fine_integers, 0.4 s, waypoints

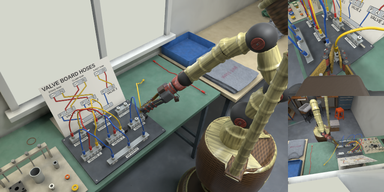R 506 147 109, 56 55 -62, 68 -73 -4, 12. Base. Camera 23 892 1049, 39 -61 -69, -84 -54 -1
50606,14687,10941,-23821,-9146,-11320,1170,0,0,0

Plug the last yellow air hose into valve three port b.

50519,14576,10819,-23823,-9141,-11303,0,1,0,1
